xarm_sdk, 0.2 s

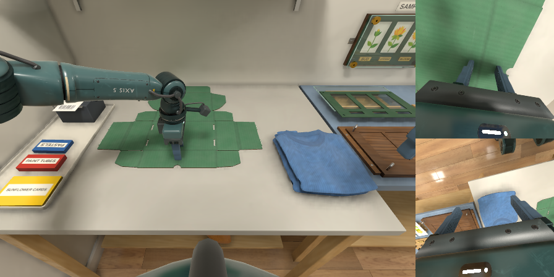R 316 -365 230, 0 0 -100, 0 100 0, 110. L 527 90 15, 1 0 -100, -100 0 -1, 48. Base. Head 0 42. Camera 112 0 435, 74 0 -67, 0 -100 0
right.set_servo_cartesian([315.7, -364.6, 230.3, 180.0, 0.0, 180.0])
right.set_gripper_position(850)
left.set_servo_cartesian([527.4, 90.1, 15.1, -179.7, -0.2, -90.0])
left.set_gripper_position(368)
base.move(0.0, 0.0, 0.0)
head.move(0.1, 42.1)

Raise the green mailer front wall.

right.set_servo_cartesian([316.0, -364.4, 230.4, 180.0, 0.0, 180.0])
left.set_servo_cartesian([486.5, 90.0, 5.1, -180.4, -0.1, -90.2])
left.set_gripper_position(385)
base.move(0.1, 0.0, 0.0)
